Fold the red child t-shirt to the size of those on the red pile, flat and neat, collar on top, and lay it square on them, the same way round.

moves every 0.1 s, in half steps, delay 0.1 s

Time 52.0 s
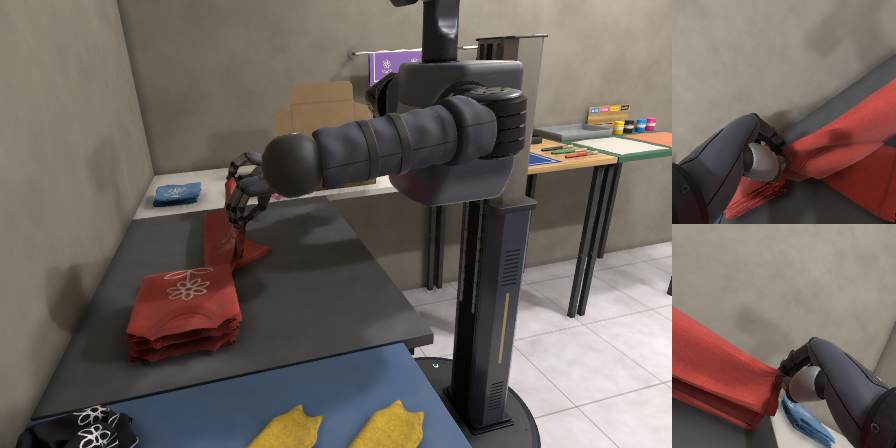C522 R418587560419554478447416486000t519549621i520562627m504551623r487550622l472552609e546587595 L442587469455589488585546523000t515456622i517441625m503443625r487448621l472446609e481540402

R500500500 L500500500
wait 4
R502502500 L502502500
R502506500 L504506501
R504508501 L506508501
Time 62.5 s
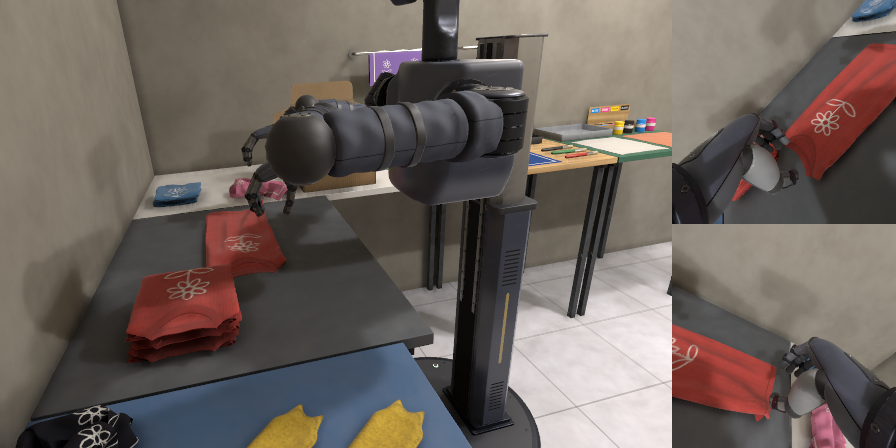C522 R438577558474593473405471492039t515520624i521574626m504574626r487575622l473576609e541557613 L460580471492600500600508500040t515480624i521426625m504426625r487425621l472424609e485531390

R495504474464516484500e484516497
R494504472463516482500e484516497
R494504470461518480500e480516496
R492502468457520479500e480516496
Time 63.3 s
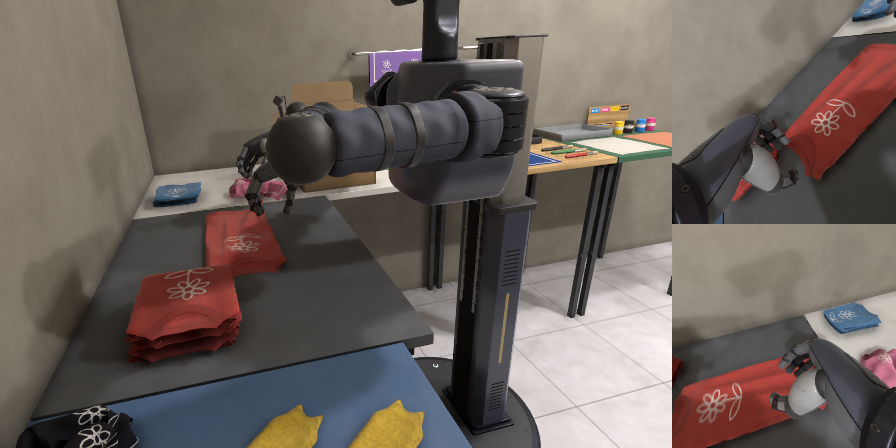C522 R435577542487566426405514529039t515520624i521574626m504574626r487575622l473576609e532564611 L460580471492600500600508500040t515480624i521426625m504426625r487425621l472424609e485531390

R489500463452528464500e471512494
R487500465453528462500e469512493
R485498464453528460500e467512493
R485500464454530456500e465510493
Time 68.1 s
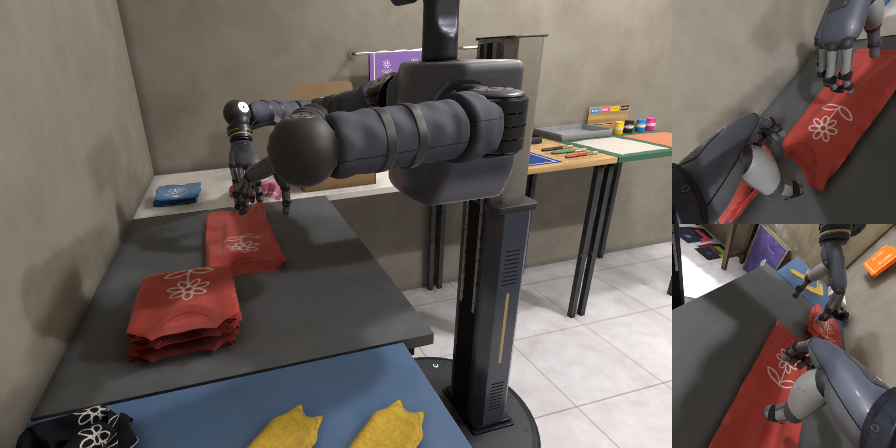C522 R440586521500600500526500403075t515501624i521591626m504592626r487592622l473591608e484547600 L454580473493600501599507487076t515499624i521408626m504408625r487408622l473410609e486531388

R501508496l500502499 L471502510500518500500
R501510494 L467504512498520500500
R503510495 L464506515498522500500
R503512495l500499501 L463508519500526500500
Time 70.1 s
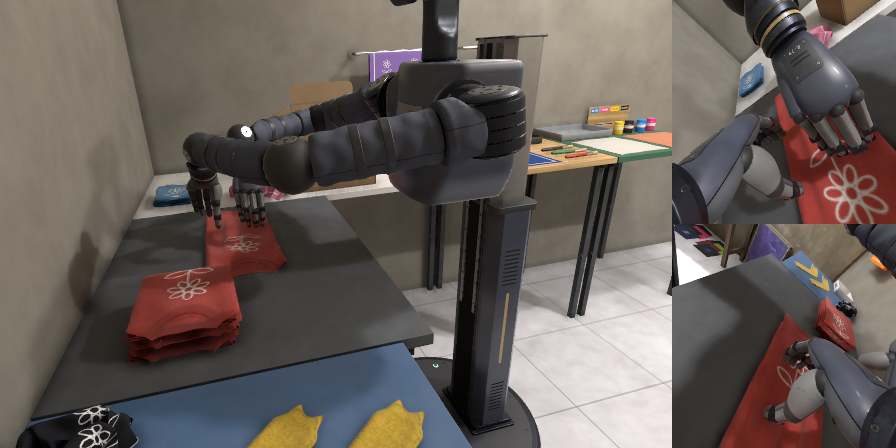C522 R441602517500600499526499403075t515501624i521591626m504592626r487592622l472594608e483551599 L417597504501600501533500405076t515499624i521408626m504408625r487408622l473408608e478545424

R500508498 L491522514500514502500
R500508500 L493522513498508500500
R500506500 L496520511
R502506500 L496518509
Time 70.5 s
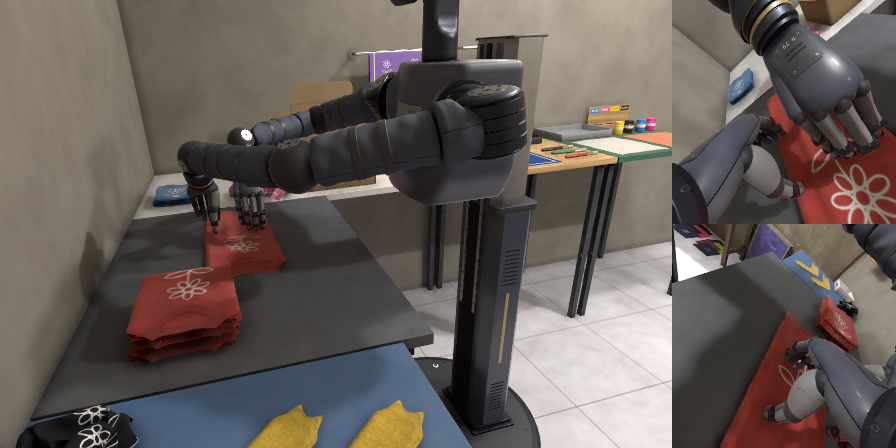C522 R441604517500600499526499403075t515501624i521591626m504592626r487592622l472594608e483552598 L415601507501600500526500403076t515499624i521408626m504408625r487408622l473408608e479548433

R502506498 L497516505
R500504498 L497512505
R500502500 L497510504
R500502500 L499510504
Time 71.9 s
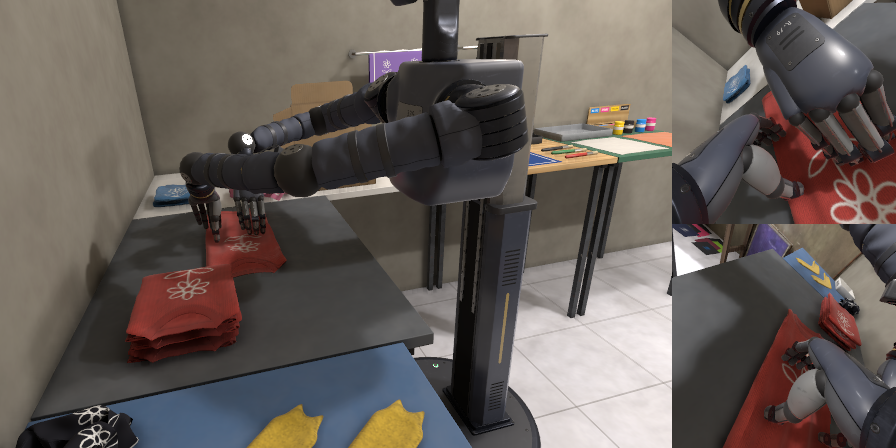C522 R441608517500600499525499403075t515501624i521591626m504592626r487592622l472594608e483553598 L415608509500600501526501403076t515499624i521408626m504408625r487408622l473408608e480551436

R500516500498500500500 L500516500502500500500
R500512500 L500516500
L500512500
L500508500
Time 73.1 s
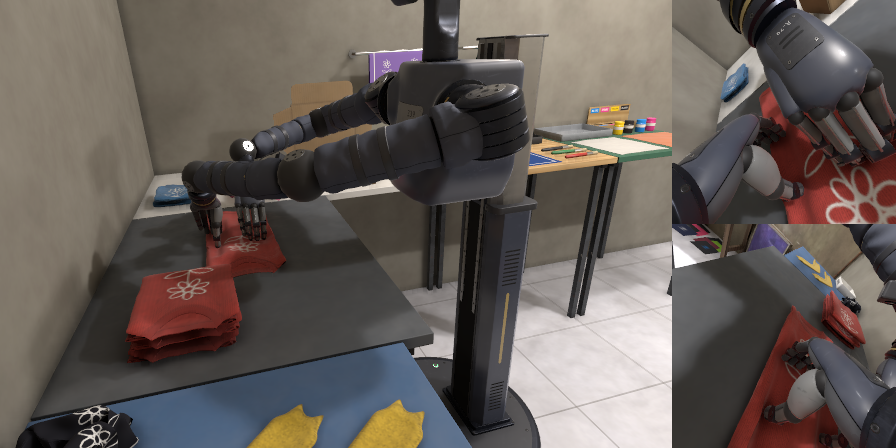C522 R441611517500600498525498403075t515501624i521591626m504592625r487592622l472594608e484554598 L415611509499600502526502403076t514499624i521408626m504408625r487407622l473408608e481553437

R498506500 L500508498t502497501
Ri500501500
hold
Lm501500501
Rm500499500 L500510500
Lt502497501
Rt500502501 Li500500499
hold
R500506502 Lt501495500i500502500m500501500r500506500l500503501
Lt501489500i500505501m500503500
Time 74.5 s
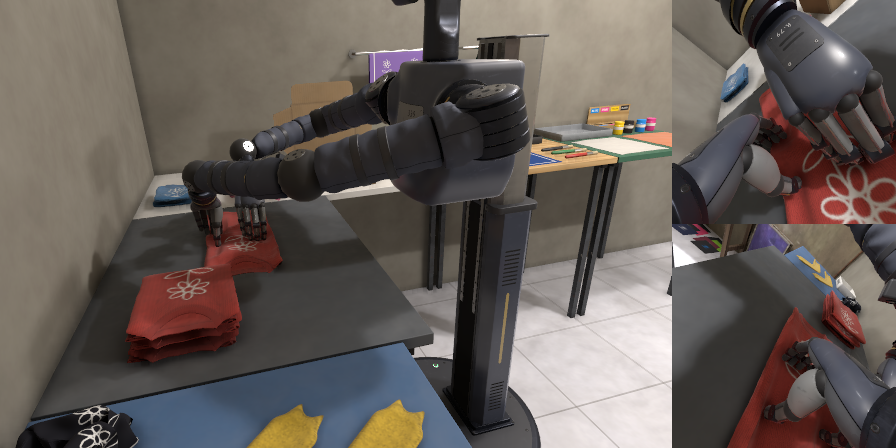C522 R441611517500600499525499403071t515504625i521590626m504590625r487589622l472590609e484554598 L415611509499600501526502403061t514489625i521414626m504413625r488414622l473414610e480553437

Rt501513500i500493500m500495500r500496500l500496500 Lt501498500i500503500r500506500l499503499
Rt500507500i500495500m500494500r500493500l500494500 Lt501499500m500503500
Rt500503499i500496500m500494500r500492500l500492500 Lr500503500l500501499
Rt500501499i500496500m500495500r500492500l500494500 Lm500502500r500502500l500501500
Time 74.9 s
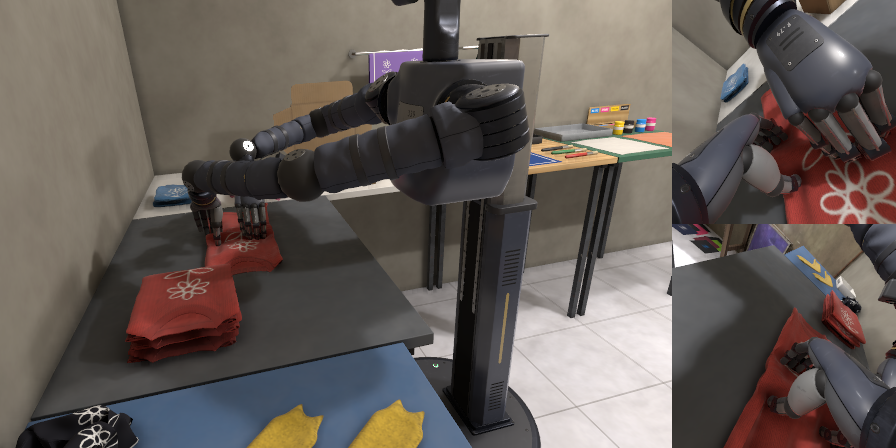C522 R441611517500600499525499403053t515515625i521582626m504584625r487583622l472584610e484554598 L415611509499600502526502403058t515489625i521417626m504416625r488420622l472419610e480553437

Rm500496500r500494500l500495500 Lr500502500l500501500
Rm500497500r500496500l500496500 Lt500499500l500501500
Rt500501500m500497500r500497500
Rl500498500 Lr500501500
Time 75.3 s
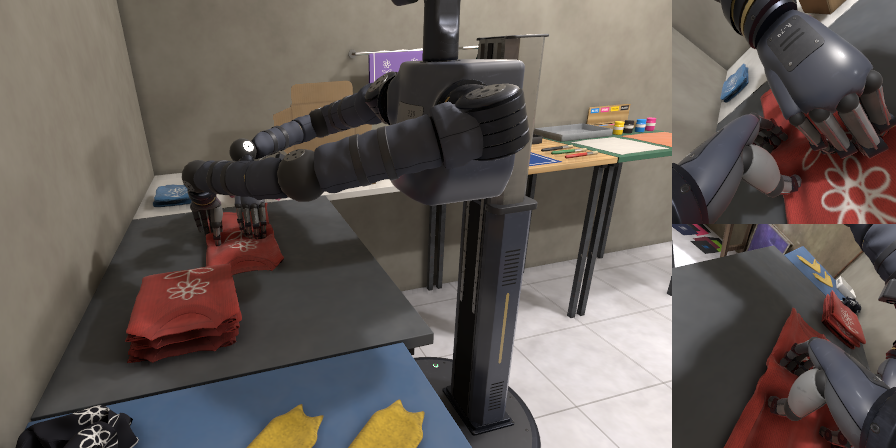C522 R441611517500600498525499403050t515515624i521579626m504579625r487575622l472576610e484554598 L415611509499600502526502403058t515489624i521417626m504417625r488422622l472420609e480553437

Rt500501500i500499500r500498500
R498508500t500502500i500498500m500498500 Lt501498500i500502500m500501500
Rt501509500i500494500m500496500l500499500 L498510498t501490499i500506499m500504499
Rt501518498i500490499m500494499 Lt502480497i500511499m500507499l500501500
Rt502521496i500489498m500493499r500498500l500498500 Lt502473495i500514498m500509499r500502500l500502500
Rt501514497m500493499r500496500l500496500 Lt501483497m500507500r500505500l500505500
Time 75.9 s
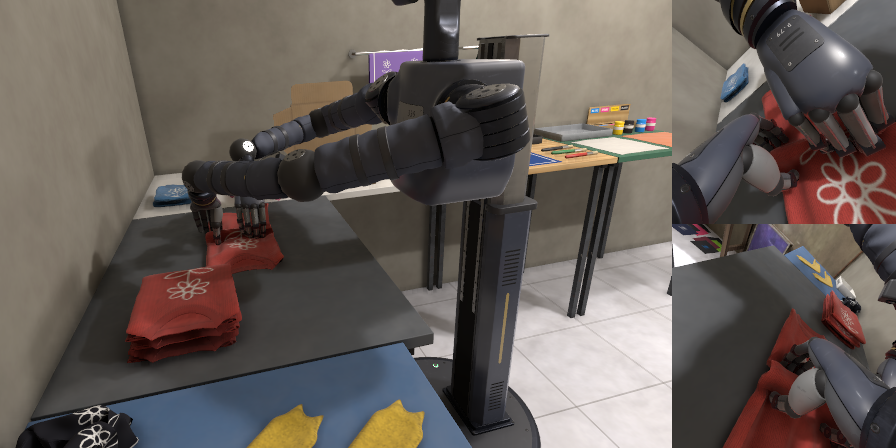C522 R441611516500600499525499403029t516528623i521571625m504573624r487573622l472575610e484555598 L415611509499600502526502403033t516473622i521426625m504423624r488423622l472421609e481553437

R500506502t500503500i500496500m500495500r500494500l500494500 Lt500495500i500506500m500506500r500507500l500507500
Rt499497502r500495500l500495500 Lt500502501m500505500r500507500l500507500
R500506502t499495502i500500501m500500501r500498500l500498500 Lt500505502i500500501m500502501r500503500l500503500
R500508502t499492502i500503501m500502501r500503500l500503500 Lt499510502i500496501m500498501r500497500l500497500
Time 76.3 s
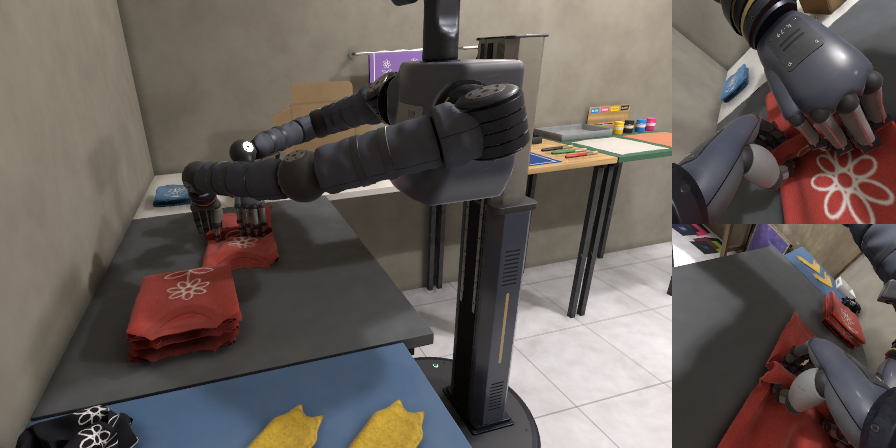C522 R441611516500600498525498403022t516532623i521568625m504569624r487567622l472569610e484555598 L415611509499600502526502403023t516468622i521431625m504429624r488431622l472429609e481553437

Rt499490502i500505501m500504501r500506500l501506500 L498510498t499513502i500493501m500495501r500493500l500493500
Rt499490502i500506501m500504501r500506500 Lt499513502i500493501m500495501
Rt500490501m500504501 Lt500511502i500493501m500495501r500496500
Rt500491501i501505500 L498510498t500510501i500494500
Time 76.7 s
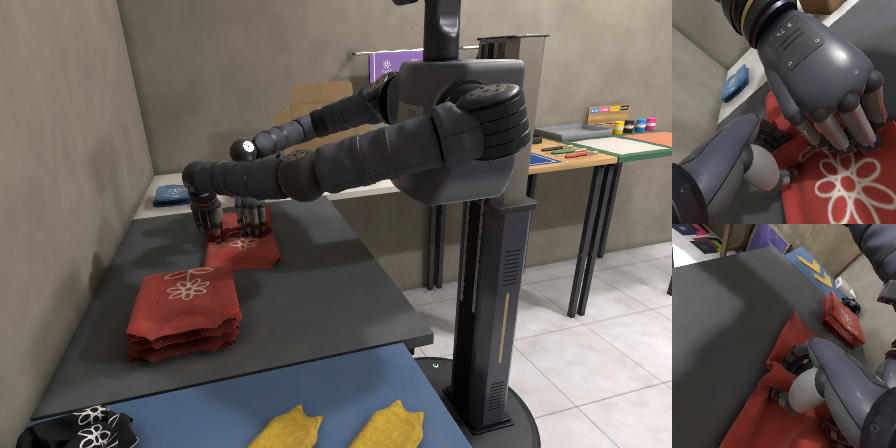C522 R441611516500600498525498403032t515525624i521572625m504573625r487573622l473575610e484554598 L415611509499600502526503403038t515479624i521426625m504425625r488424622l472422609e481553438

R498508502t500491501 Lt500509501i500495500m500497501
Rt500496501i501500500m500499500r500498500l500499500 Lt500503500i500499500m500501500r500502500l500502500
Rt501505500i500496500r500494500l500495500 Lt501492500i500504500r500506500l500505500
Rt501516497i499491499m500496499 Lt502479496i500511499m500505499l500505500
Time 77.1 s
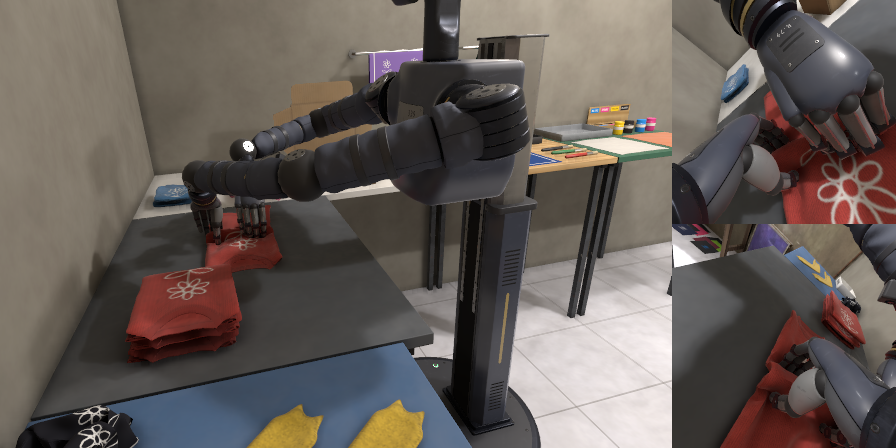C522 R441611516500600498525499403036t515521624i521572625m504573625r487571622l473573610e484554598 L415611509499600502526502403043t514482624i521424625m504424625r488426622l472424609e481553438

Rt502526493i499487497m500494498 Lt503467491i500517497m500508498
Rt502525492i499487497m500493498r500498500l500497500 Lt503470490i499517496m500509498r500503500l500503500
Rt502515495m500495499r500497500l500496500 Lt502484494m500507499r500504500l500505500
R500506500t501503499i500495499m500497500r500496500l500496500 Lt500499500i500505499r500506500l500506500
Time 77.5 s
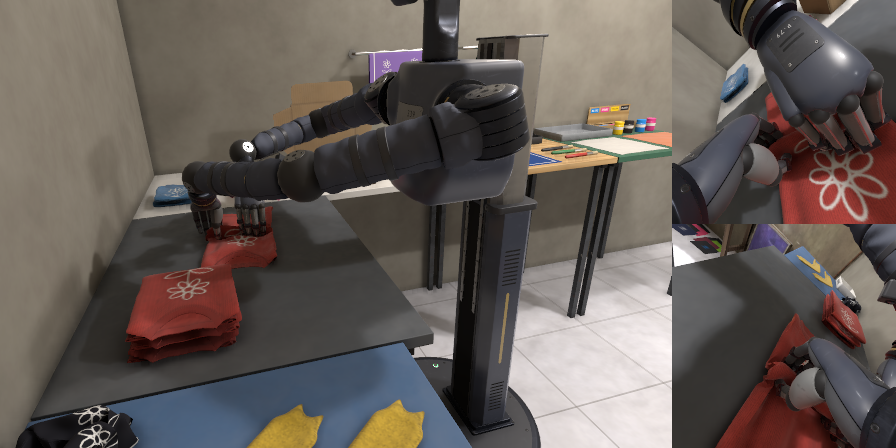C522 R441612516500600498525498403009t516541620i520564624m504566623r487566622l473568610e484555598 L415612510499600502526502403007t516456619i520436623m504433623r488431622l472429609e481554438

R500508502t500498501i500497500m500499501l500497500 L499508496t500504502i500503500m500501501
Rt500496502i500498500r500497500l500497500 Lt499506503i500501501r500504500l500503500
R500508502t500495502i500500501 L499510496t499507503i500500501m500500501r500503500l500503500
R500510502t500496502m500500501
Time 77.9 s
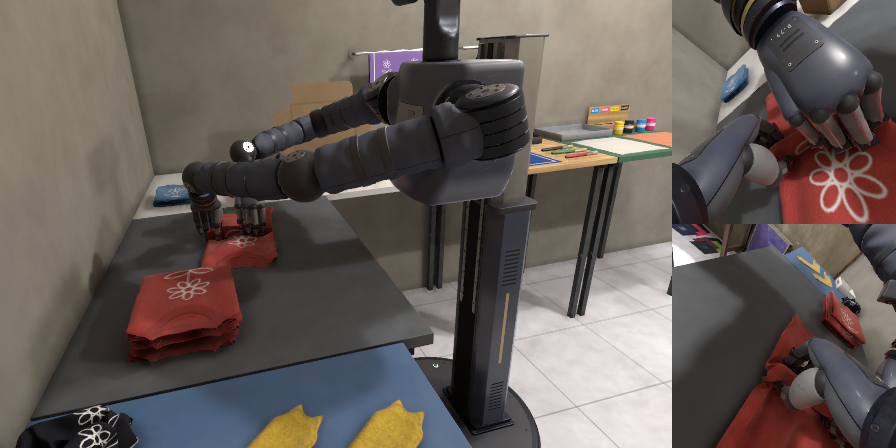C522 R441612516500600498525498403012t516537622i520563624m504565624r487563622l473564610e484555598 L415611509499600502526503403012t516462622i521436624m504434624r488436622l472434609e481554437

Rt500496502m500501501r500500499 Lt500505502i500499501m500499501r499500500l501500500
Rt500494502i501502501r500503500l500503500 Lt500508502i500497501m500498501r500497500l500496500
Rt499492502i501504501m500502501r500505500l500505500 Lt500511502i500495501m500497501r500494500l500494500
R500510502t499491502 Lt500510502l500495500
Rt499491502i500504501 L498512498t500510502i501495501m500497501l500497500
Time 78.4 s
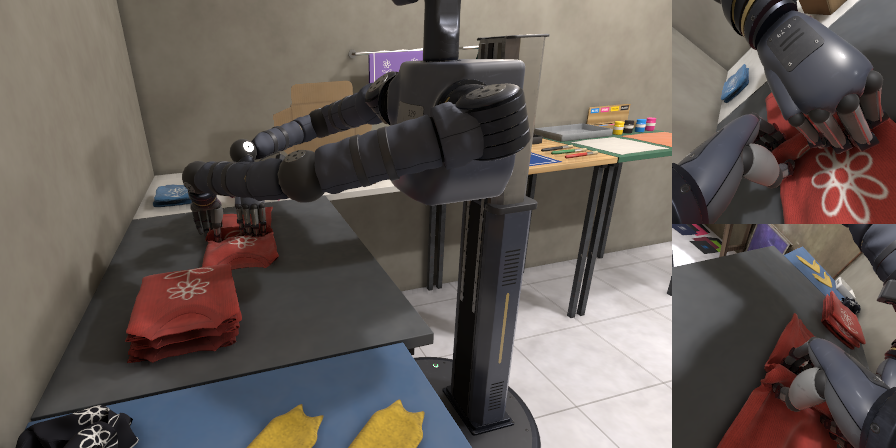C522 R441611516500600498525498403017t515533623i521564625m504566625r487566621l473568610e484555598 L415611509499600502526503403020t515469623i521435625m504433624r488433622l472431609e481554437

R498510502t500495501i500501501m500499501r500499500l500499500 Lt500505501i501498501m500500501r500501500l500501500
R497508504 L498512498m500501501
Rt500499501i500499501r500498500l500497500 Lt500500501i500501501r500503500l500503500
R498510502t501507498i500495498m500498499r500494500l500494500 Lt500497500i500502500r500505500l500505500
Rt502520494i500489497m500494498 L499510496t502481494i499510497m500505498r500505500l500505500
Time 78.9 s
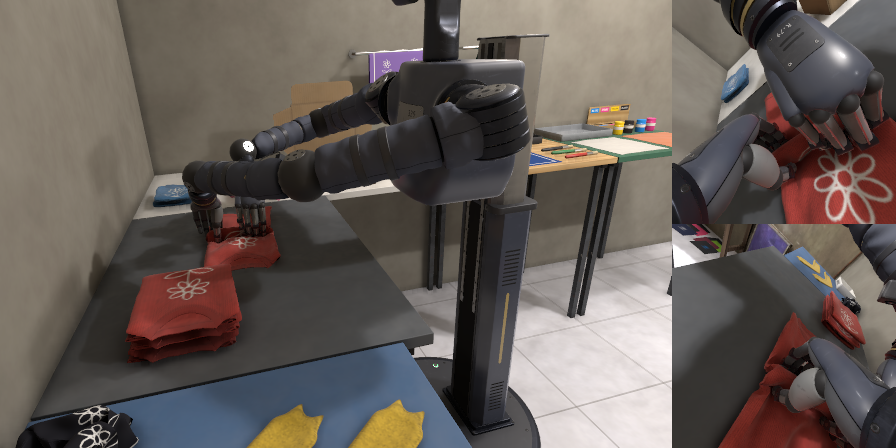C522 R441611516500600498525498403019t515531624i521564626m504565625r487565621l472566610e484555598 L415611509499600502526503403023t515471624i521434626m504433625r488434622l472432609e481553437

Rt503527490i499485495m500492497r500495500l500495500 Lt504467486i499518493m500510496r500505500l500505500
Rt503523491 Lt504470486i499517494
Rt504527486i499483493m500493497r500498500 L498508498t504472485i499517493m500508497
Rt504525488i500484494m501493498r500498500l500498500 L498510498r500502500l500501500
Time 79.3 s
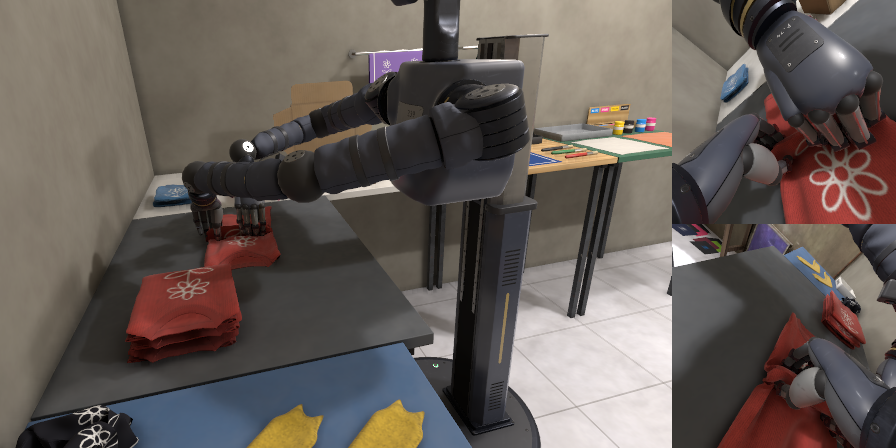C522 R441611516500600498525498403006t515540622i520560625m504561624r487560622l472561610e484555598 L415611509499600502526502403005t516459621i520440624m504439623r488439622l472437609e481554437

R500510502t503522490i500485495m501494498r500497500 Lt504475487i500517494m500507498l500502500
Rt503518492i500487496m500495499 Lt503477489i501515495m501506499r500502500
Rt502515494i499489497r500497500l500499500 Lt503481492i501513496m501505499r500502500l500502500
Rt502514495i499490497m500496499l500499500 L498512498t502482492r500502500l501502500
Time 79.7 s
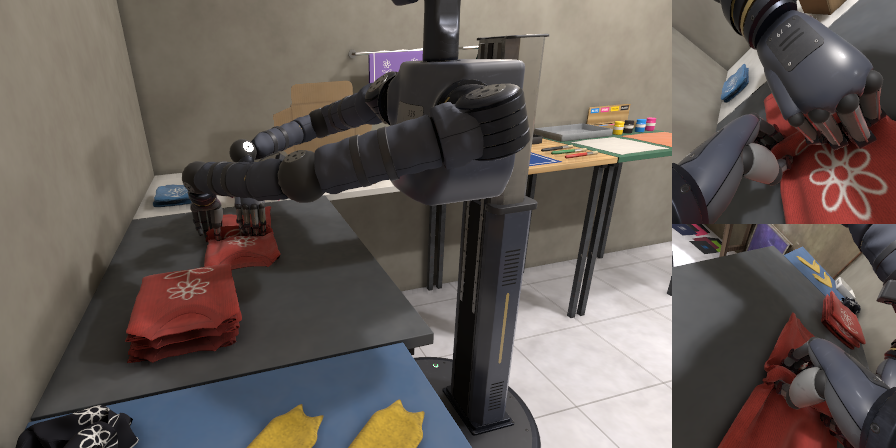C522 R441611516500600498525498403006t515539622i521560625m504560624r487558622l472559610e484555598 L415611509499600502526503403004t516459622i521440624m504439624r488441622l472440609e481554437

Rt502519492i499487495m500494498 Lt502478490i499515495m500507498r500502500
Rt503522491i499486495r500498499l500499500 Lt503476488i499517494r500502500l500502500
Rt505533482i499479491m501490496 Lt504469483i499521492m500509497
Rt506535480i499478491 Lt504468481m500510496r500502500
Rm501490496r501498500l500499500 L500510498t504467481i497521491l500501500
Ri501477490m500490496 Li495521491m500510496r500502499
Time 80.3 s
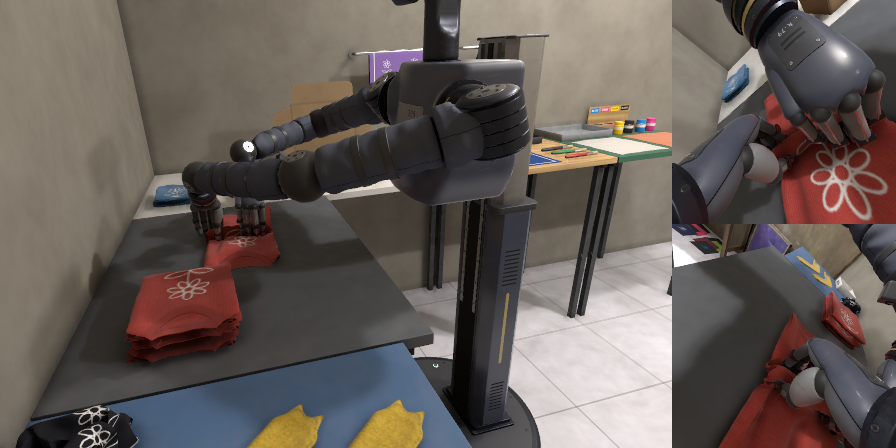C522 R441611516500600498525498403004t514540622i517560625m504559624r487557622l472557610e484555598 L414611509499600503526503403003t517459622i524441625m504440624r487443622l472442609e481554437

R497510504t507535480i503477490r500497500 L498512498i497522491
Rm500489496r500497499l501499500 Lm501510496l500501500
Rt504536479 Lt507467481i504523491r500501500
Ri497477490l500499499 Lt507466480m501510496r500502500
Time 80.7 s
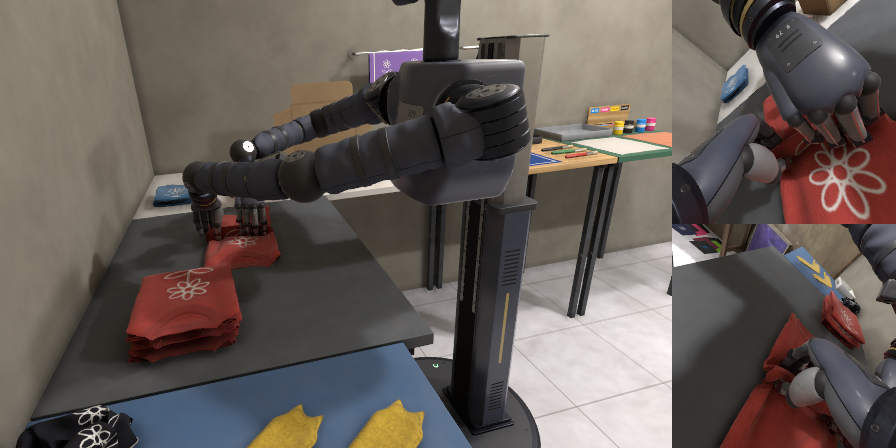C522 R441611516500600498525498403004t516540623i522559625m504559625r487556623l472556610e484555598 L415611509499600503526503403003t514459622i516440625m503441624r487444621l472443609e481554437

Ri498476490m501489495r500497499 Lm501511496l500501500
Rl500499500 Li500524490
Rt504537479m501488495 L500512498
Rr501497499 Lt504466480m501511495r500502500l500501500
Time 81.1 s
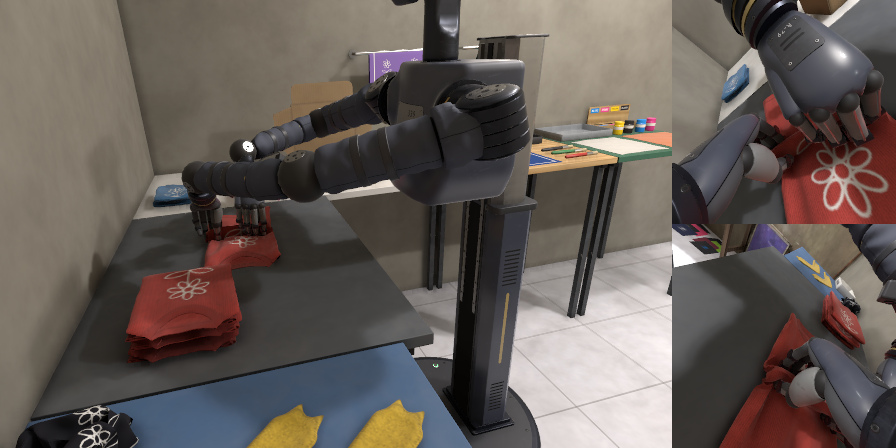C522 R441611516500600498525498403004t516540623i522559626m504559625r487556622l472555609e484555598 L415611509499600503526503403002t516458622i518440625m504442625r487445622l472444609e481554437

Ri498476489
Rr501496499l500499500
hold
hold
hold
hold
hold
Rt505538478
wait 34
Rm501488495
hold
hold
Ri498475489
hold
hold
R498506502 L495508497
R498502502 L495502497
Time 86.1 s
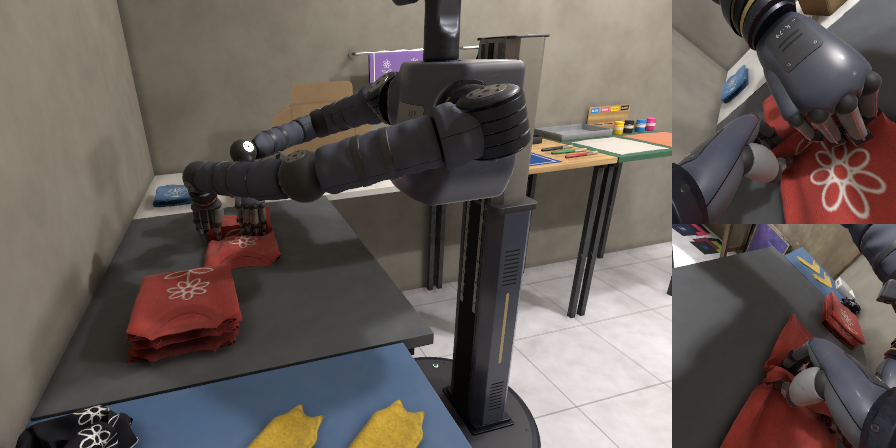C522 R441611516500600498525498403004t516539623i521559626m504558625r487555623l472554609e484555598 L415611509499600503526503403002t515458622i517440625m504442625r487446622l472445609e481554437

R498496502l500499500 L496496497
R500490502 L499490496i503525489
R500484502m500487494r500496499 L499484496t505466480
R500478500 L500478498
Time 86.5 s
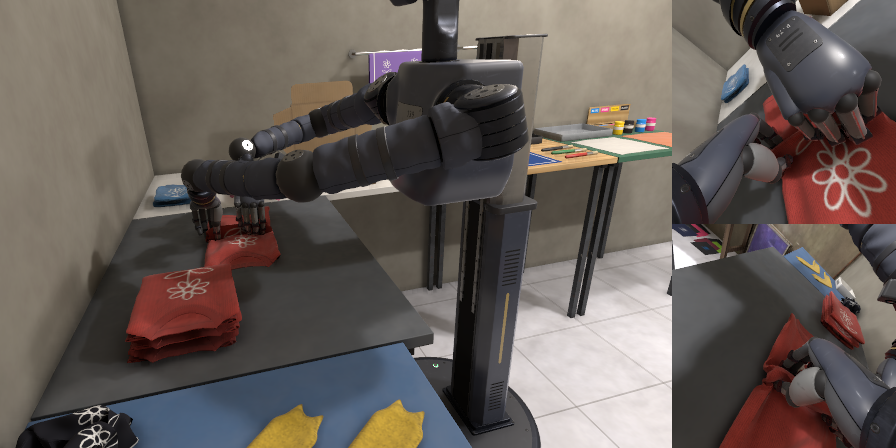C522 R441610517500600498525498403004t516540623i521559626m504558625r487555622l472553609e484554598 L414610509500600502526502403002t516458622i519440626m504442625r487446622l472445609e480552436

R500474500 L500472500t504465480m500512495
R500470502 L500470500
R500464500i498474488 L500466498l500501500
R500460500502500500500 L498460498t503466479i499527488r500502499
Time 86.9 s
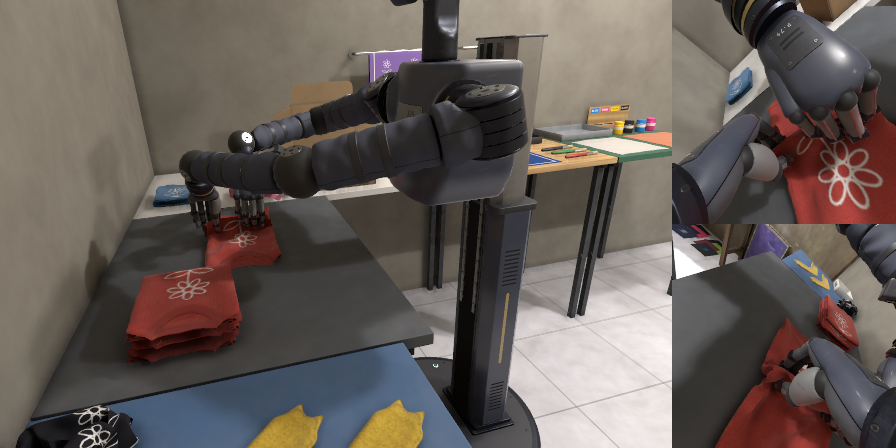C522 R441603517500600498525498403004t515540623i521559626m503558625r487554623l472553609e483552599 L414603509499600502526502403002t518457622i521439626m503442625r487446622l472445609e479549434

R500456500 L500456498498500500500e493466492
R500452500t506539478 L500452498t503466479e491458492
R500448500 L500448498m502512494e494462491
R500446500 L500446498
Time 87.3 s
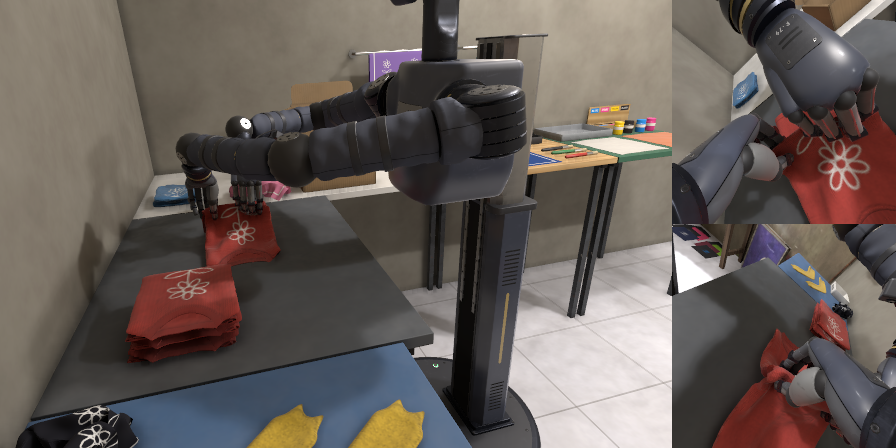C522 R441593517500600499525499403004t515540623i521559626m503558625r487554623l472553609e483548599 L414593508499600501526501403001t518457622i519439626m503442625r487447622l472446609e478542432

R500444498t506539477 L501444496
R500444498502500498500 L501444496
R500444498 L501444496498500500500
R501446496 L501446496
